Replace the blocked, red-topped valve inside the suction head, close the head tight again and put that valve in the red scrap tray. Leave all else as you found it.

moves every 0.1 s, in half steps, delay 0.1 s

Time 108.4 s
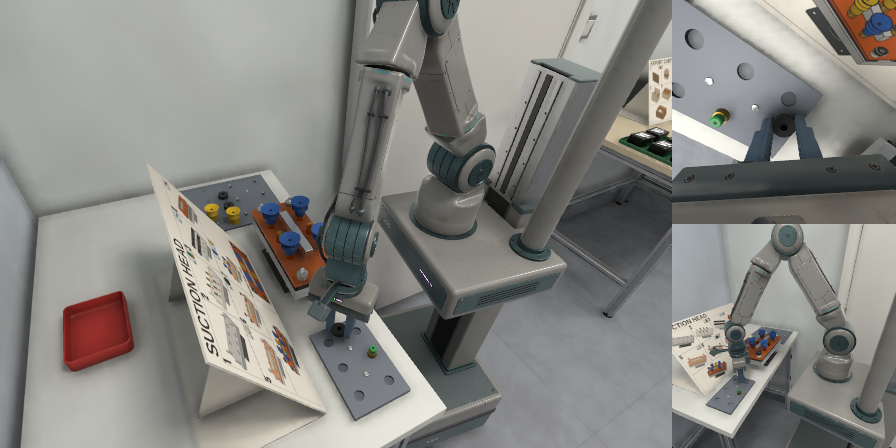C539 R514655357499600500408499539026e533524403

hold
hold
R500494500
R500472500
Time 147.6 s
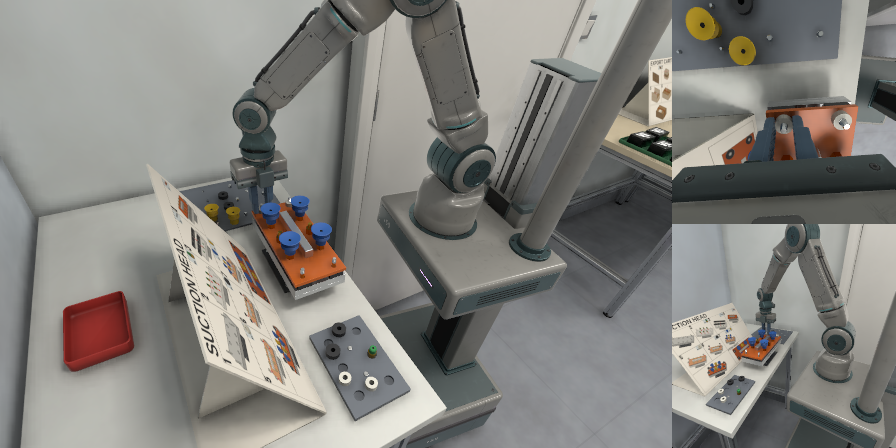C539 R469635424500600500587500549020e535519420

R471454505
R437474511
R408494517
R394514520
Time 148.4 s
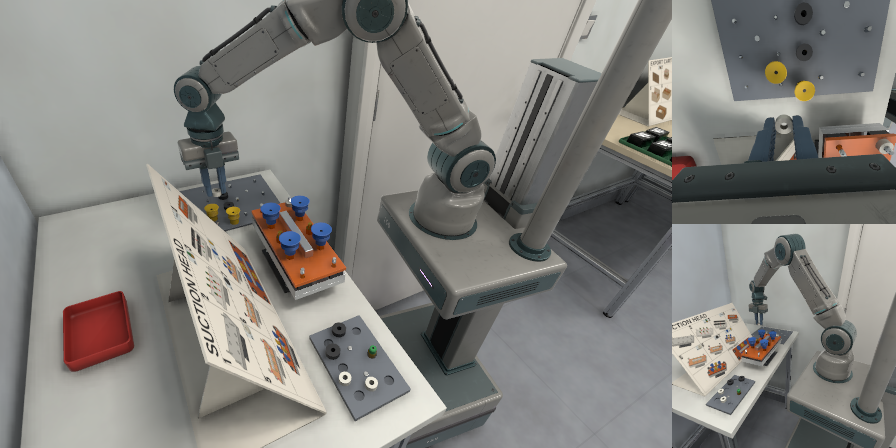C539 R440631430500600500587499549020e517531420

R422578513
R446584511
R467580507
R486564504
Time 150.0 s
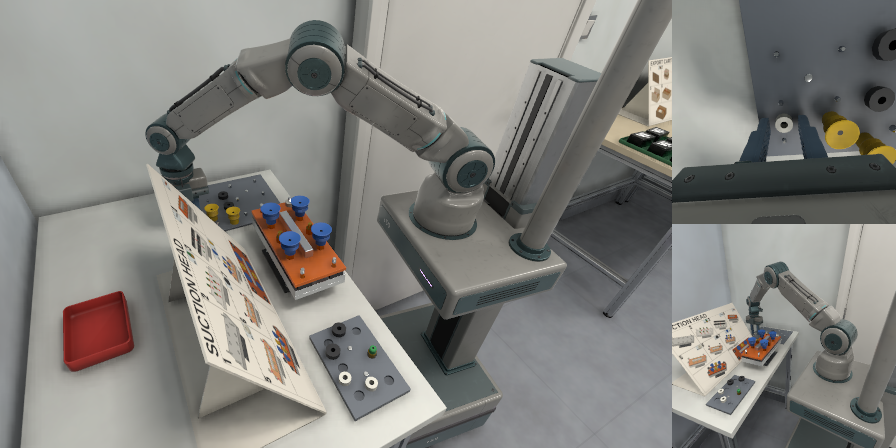C539 R422654433500600500587500549033e498552421

R534404499
R558400501
R583412500
R601434499
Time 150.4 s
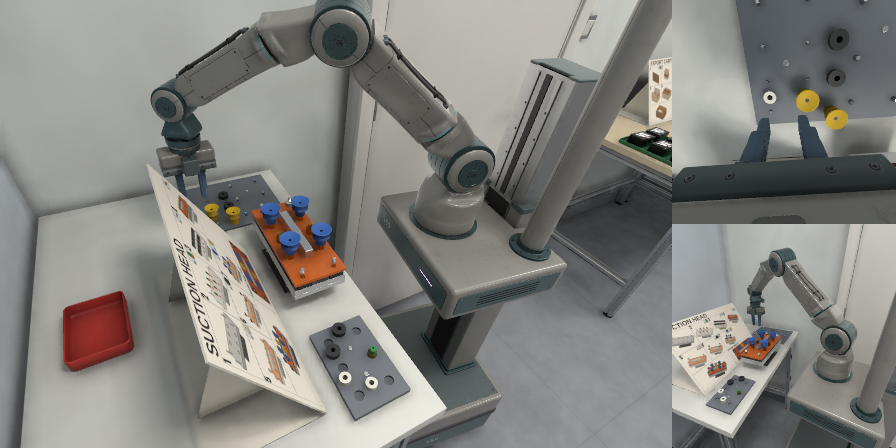C539 R431635433499600500587501549033e507539421

R615452498
R622468499
R625482499
R625496499
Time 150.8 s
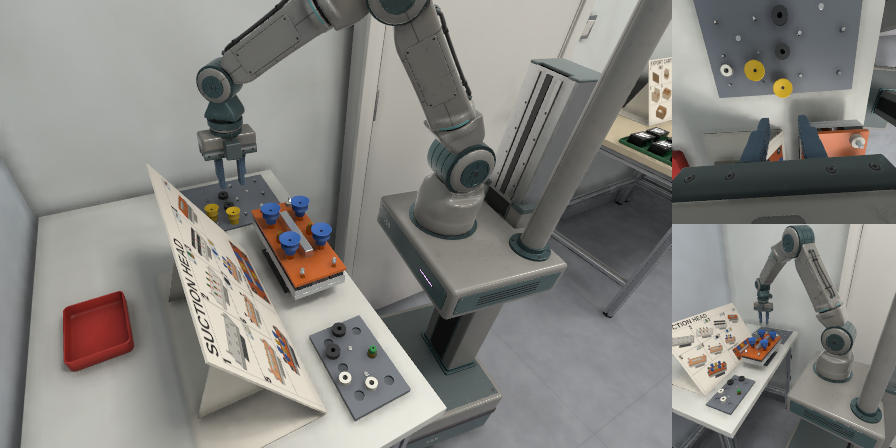C539 R455626432499600500587501549033e527523422

R625510499
R611518500
R587524498
R555520498
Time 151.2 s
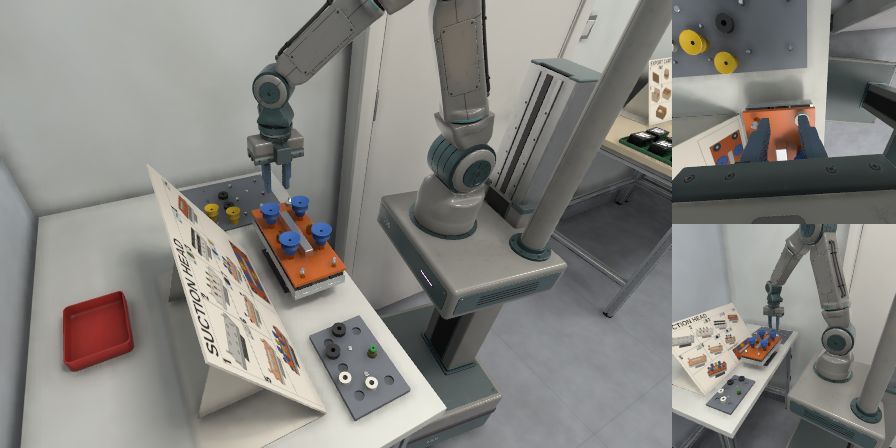C539 R479628432499600500587501549033e546513425

R525512499
hold
hold
hold
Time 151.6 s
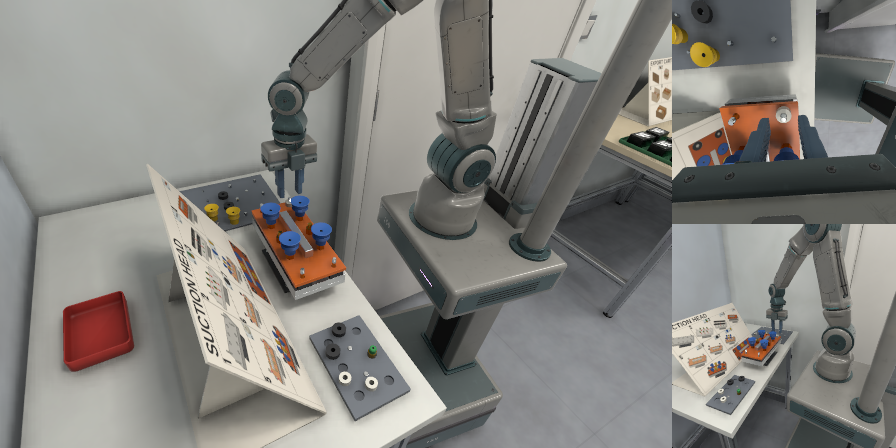C539 R484630432499600500587501549033e549512426

R500514500
R500530500
R498534501
R500528500
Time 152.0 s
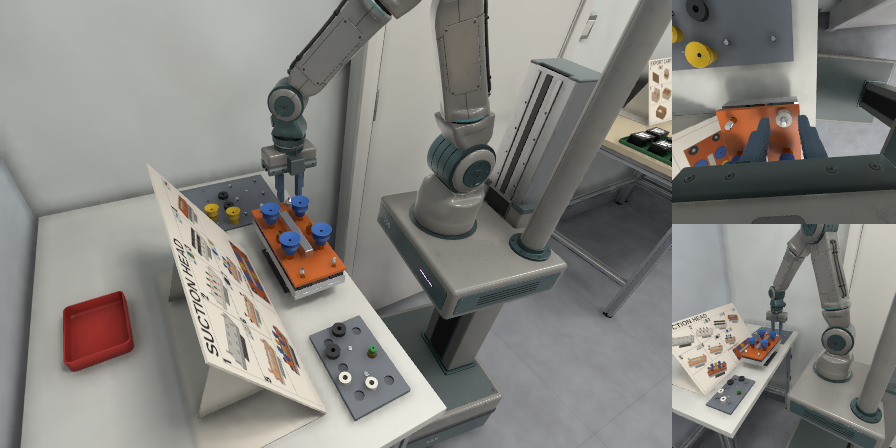C539 R484634432500600500587500549033e547513425

R500516500
hold
hold
R500498500500500500467
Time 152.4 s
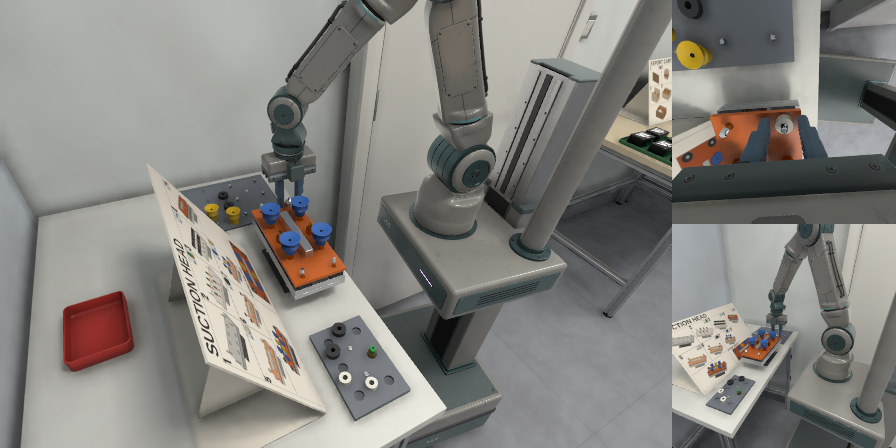C539 R484637432500600500587500549033e544514424

hold
R500500500
hold
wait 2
R500476500
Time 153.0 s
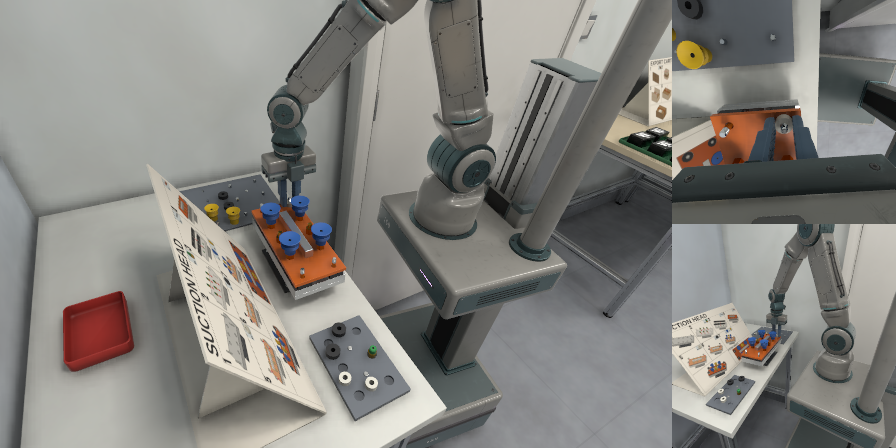C539 R484637432500600500587500549020e544514424

R498454501
R488448507
R468458516
R435476528
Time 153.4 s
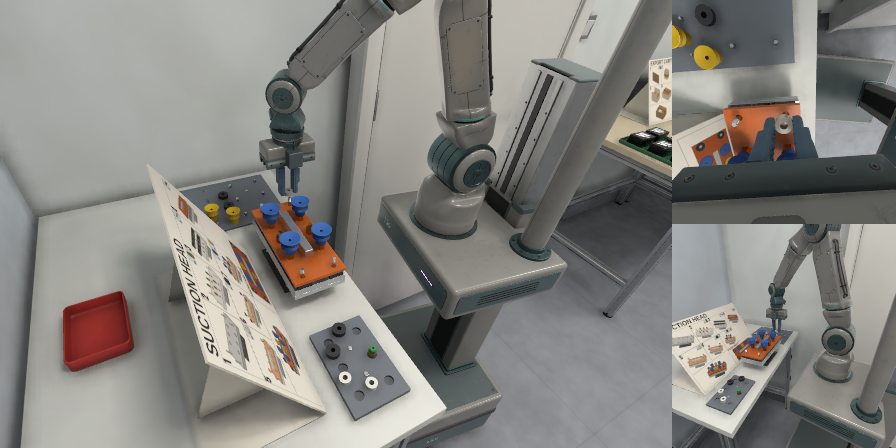C539 R482628433499600500587500549020e549512426

R409494542
R395510550
R393518551
R396524549
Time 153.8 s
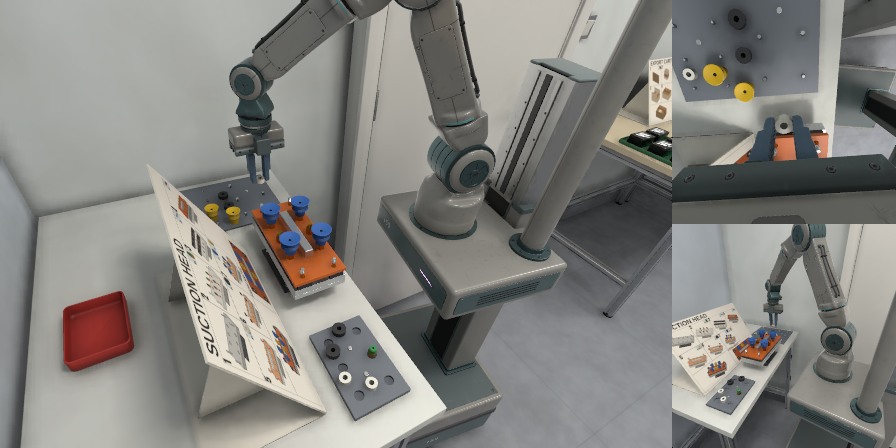C539 R463627442500600500587500549020e536517425

R396530549
R396536549
R400544547
R405554544
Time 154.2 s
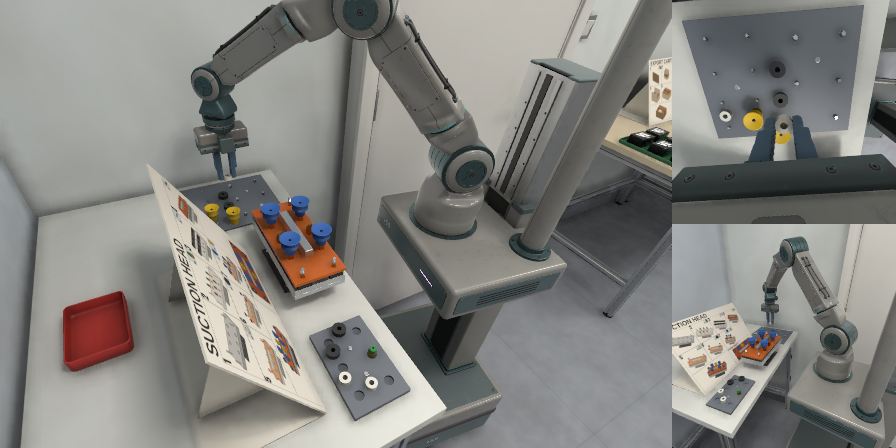C539 R442634452500600500587499549020e516530428

R413564541
R433574532
R455578522
R477566509
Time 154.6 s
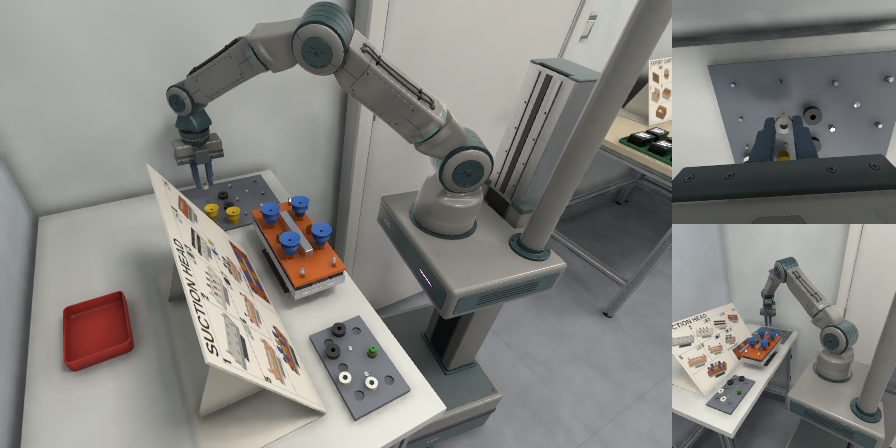C539 R425648460501600500587499549020e500547434

R492546502
R500522500
hold
hold
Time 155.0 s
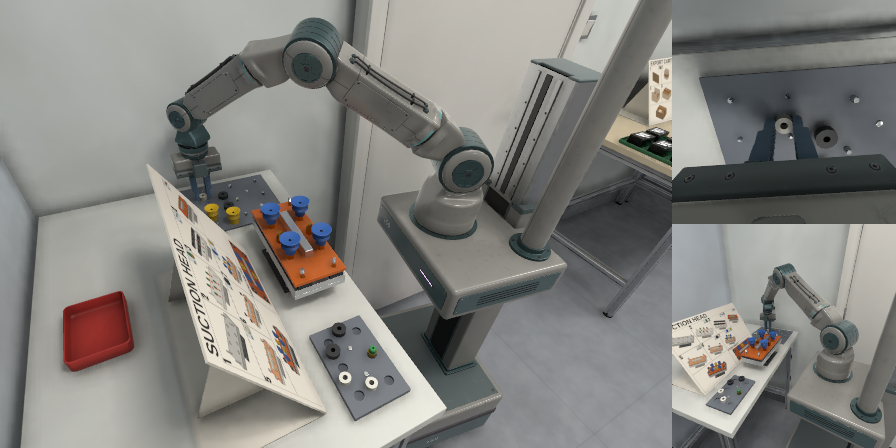C539 R423656461500600500587500549020e496554435

R500502500500500500513
hold
hold
hold
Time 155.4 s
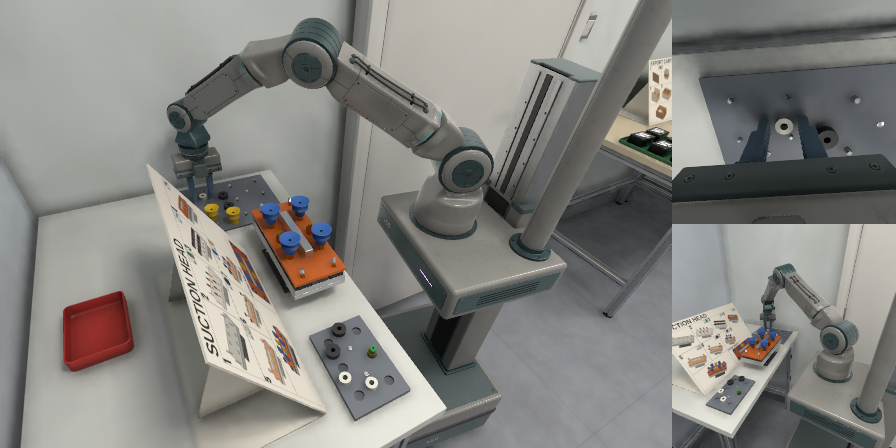C539 R423656461500600500587500549033e496554435

R502484499
R503456498
R515430486
R536416470
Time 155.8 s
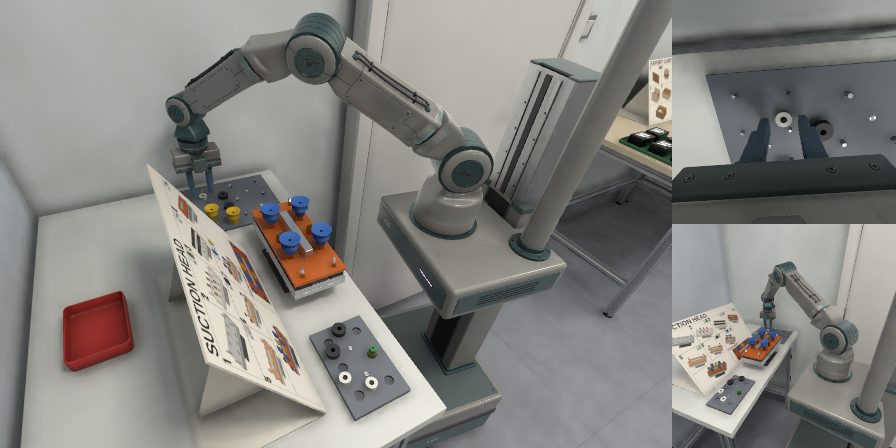C539 R424650460499600500587500549033e497552435

R557414451499500498492
R569422439
R576436432
R582446429502502499500
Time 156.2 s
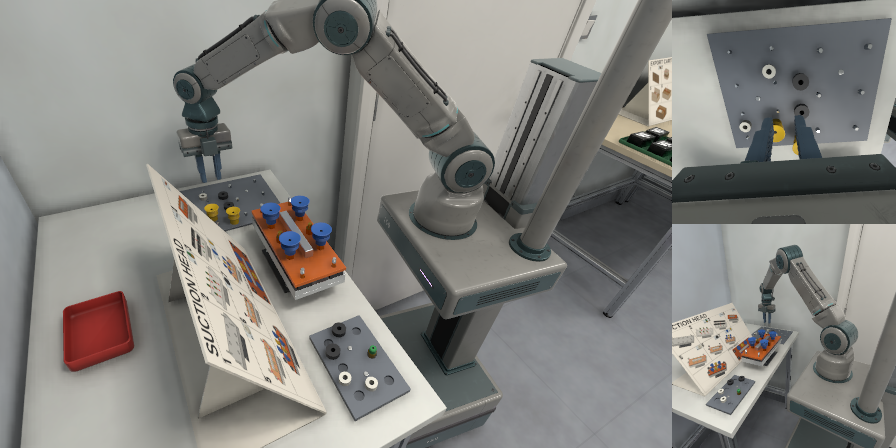C539 R436634450499600500587501549025e509537429

R587452426
R587458424
R588464425
R590468424
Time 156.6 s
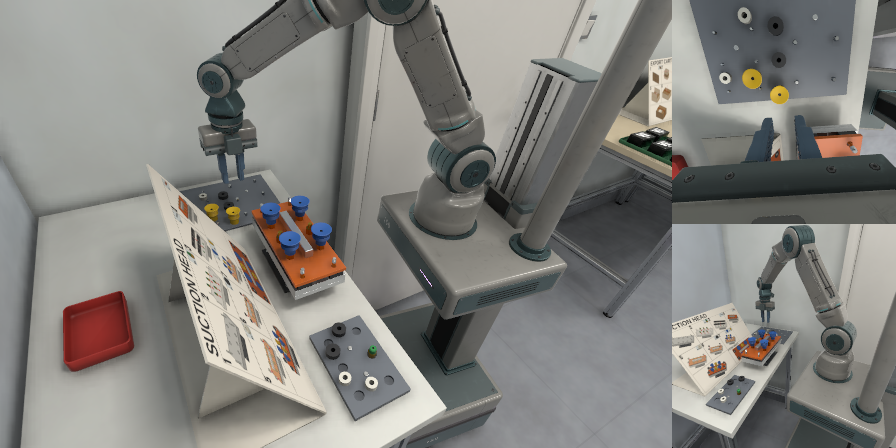C539 R454624434499600501588500548025e527523422

R591474422
R591480422
R592488419
R592494419
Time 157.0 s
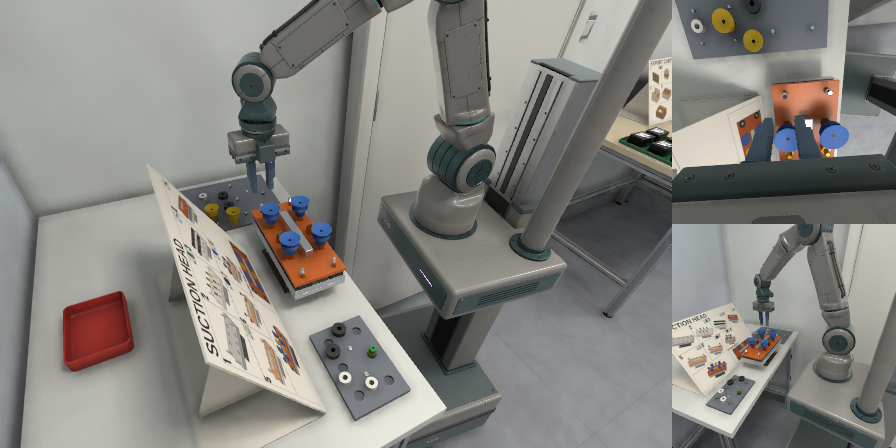C539 R473619418499600501588500548025e546514421

R582502429
R562510448
R538512466
R517506485
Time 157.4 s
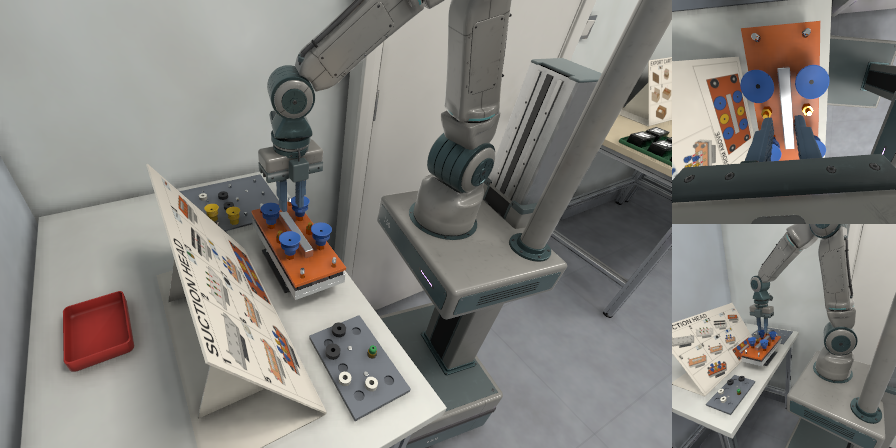C539 R489620405499600501588500548025e558510422

hold
hold
hold
R500520500
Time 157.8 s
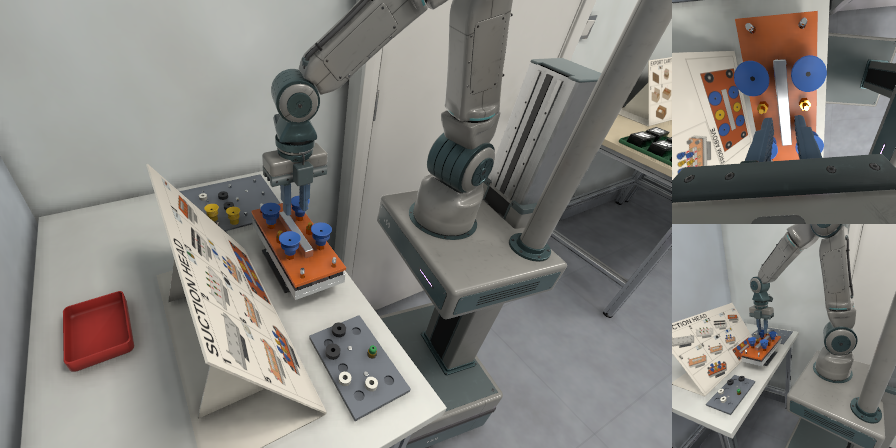C539 R490620404500600501588500548025e558510422

R500540500
R500550500
R500550500
R500544500
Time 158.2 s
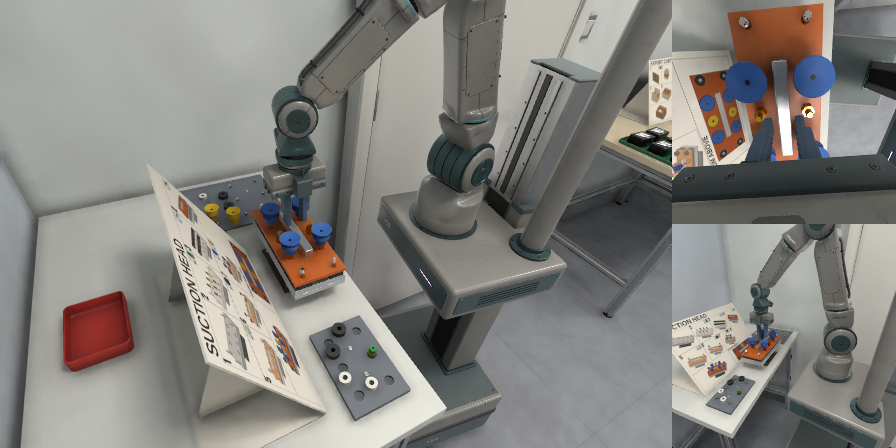C539 R490628404500600501587500548025e555511420

R500536500
R500520500
R501508502
hold
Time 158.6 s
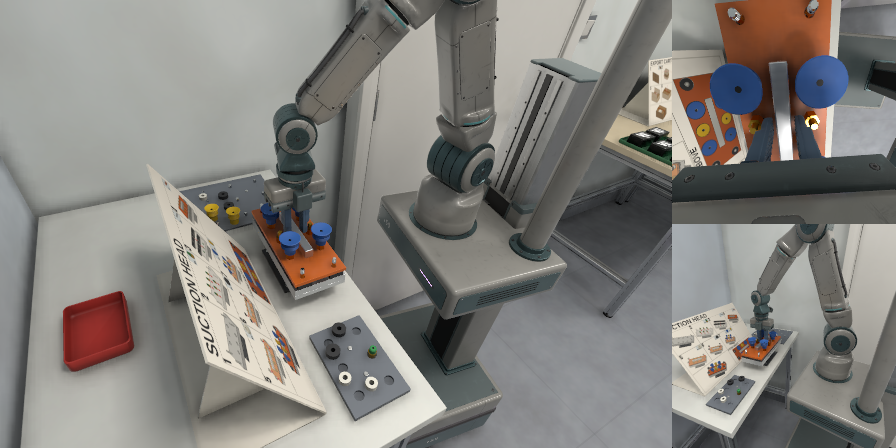C539 R490635404500600501587500548025e550513417

hold
R500498500498502501475
hold
R500500500500500500500
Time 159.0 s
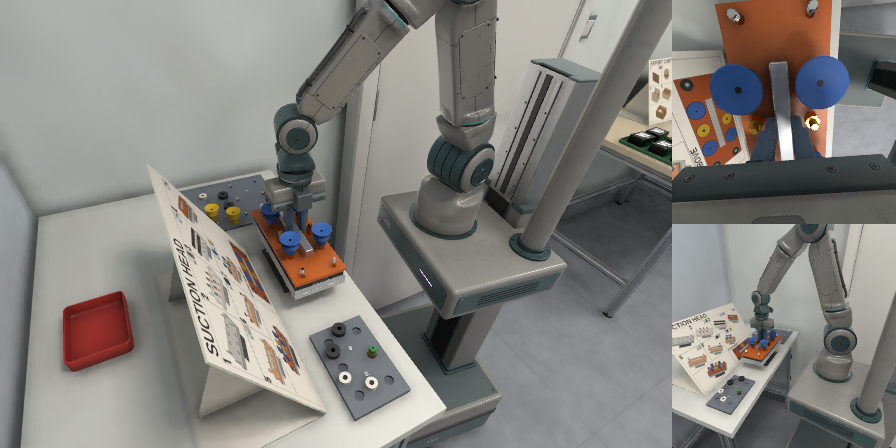C539 R490635404500600500588500548018e550513417

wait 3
R500480500
R500460500
R498446501
R497440506
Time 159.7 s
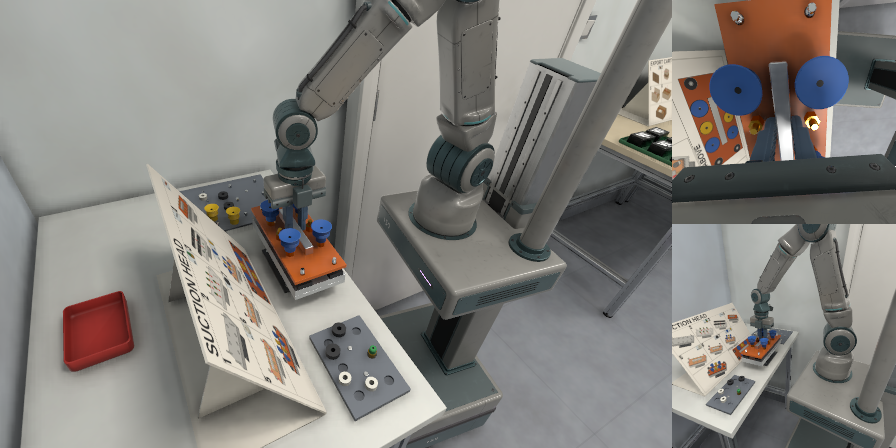C539 R490633404500600500588500548018e552512418

R484444528
R469450558
R454464587
R444474602
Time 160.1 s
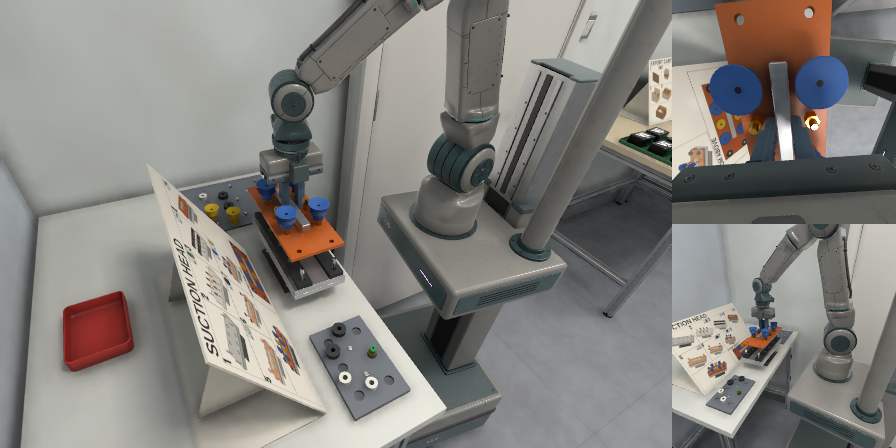C539 R487621410500600500588500548018e557510423

R442482608
R443486609
R442492610
R443496609
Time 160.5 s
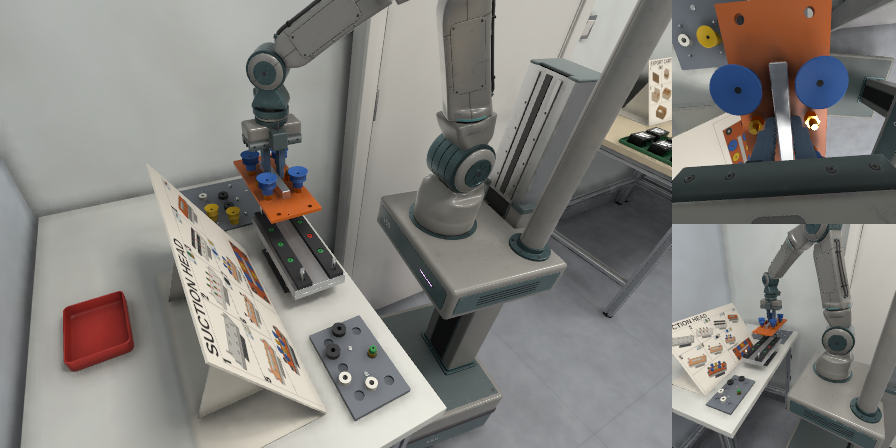C539 R475617432500600500588500548018e549512425

R442504608
R445510604
R455524586
R468538560
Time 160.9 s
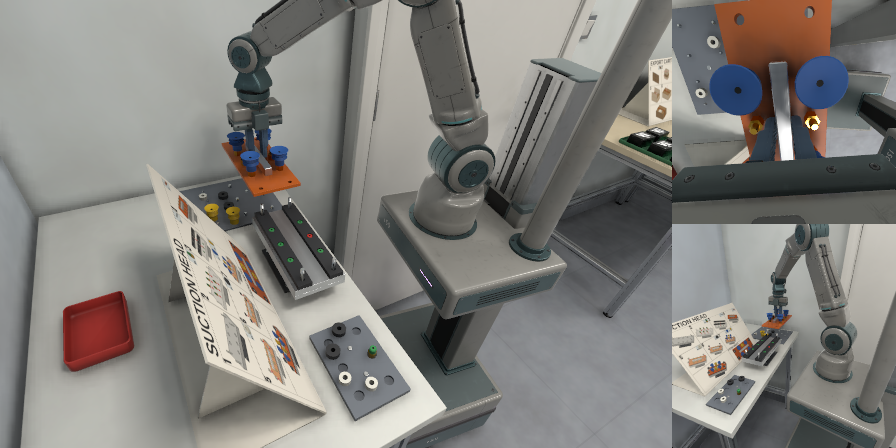C539 R463619454500600500588500548018e535518429

R487566529
R495588507
R501600497
R502594496
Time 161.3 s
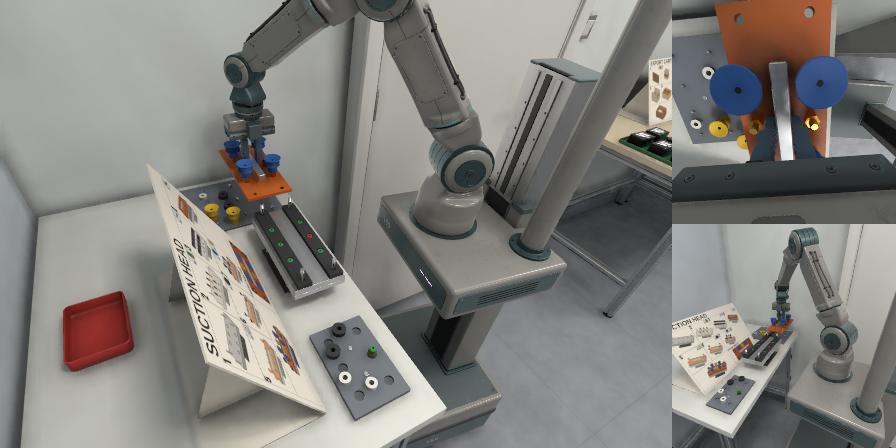C539 R458633463500600500588500548018e524524432

R503572498
R503546498
R502518499
hold
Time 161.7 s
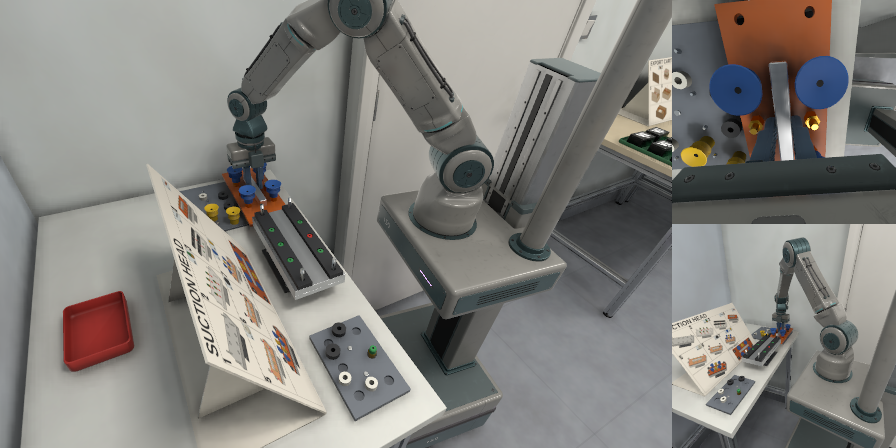C539 R458649463500600500588500548018e515531433

R502498499
hold
R502502499500500500510
R502502499500500500507
hold
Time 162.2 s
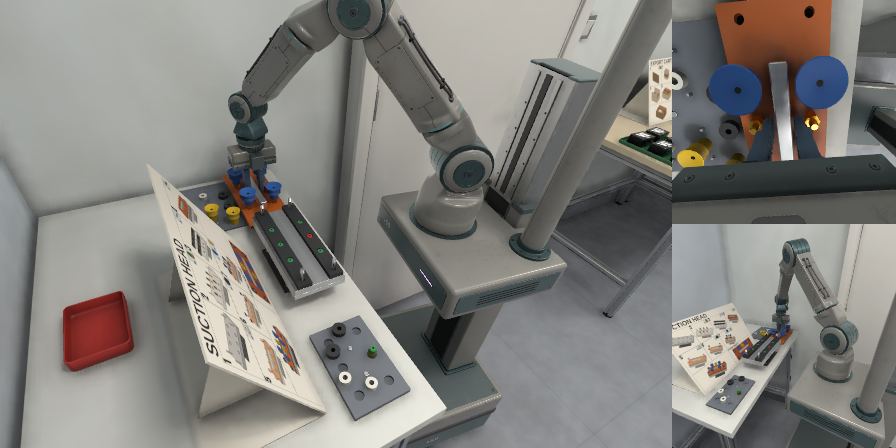C539 R458650463500600500588500548023e515531433

R499500498
R500496500
R500474500
R500448500
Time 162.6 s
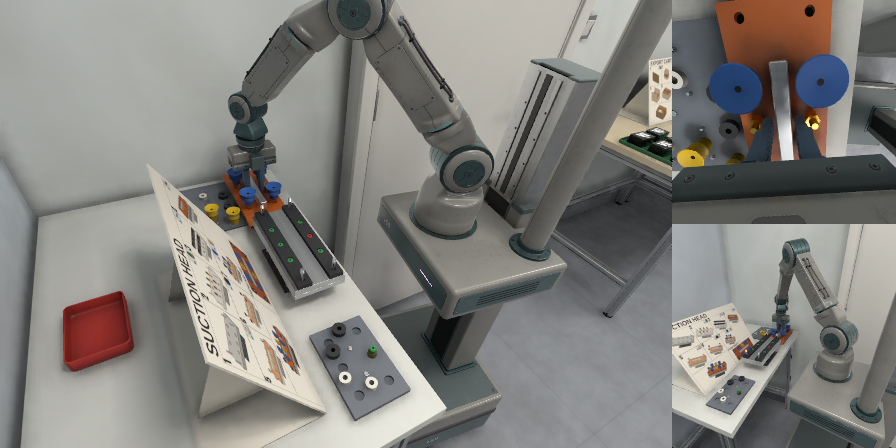C539 R458649462500600500588500548025e515531433

R502426499
R505420493500500500517
R523432468
R543450438
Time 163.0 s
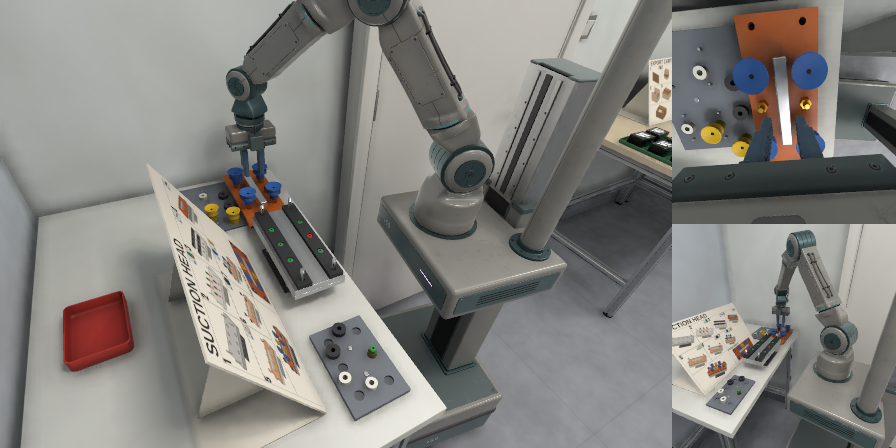C539 R459636462499600500588500548027e523525431

R559468415
R567482405
R571492403
R570498401
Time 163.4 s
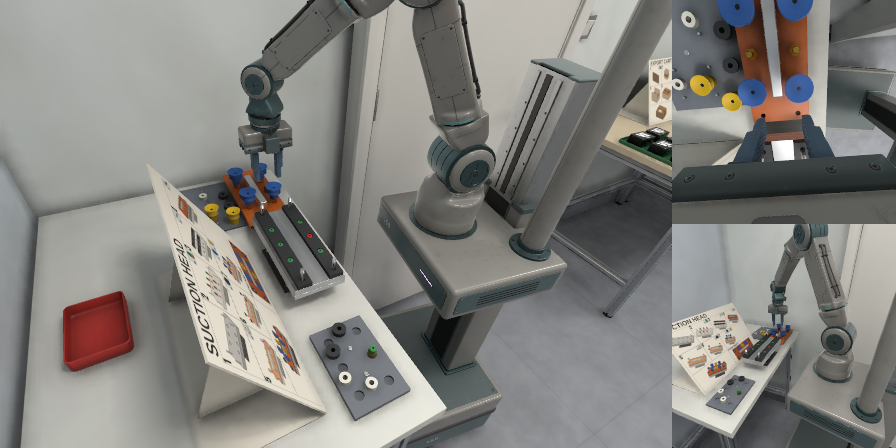C539 R472628443499600500588501548042e537517426

R570502401
R570508401
R570514401
R566520406
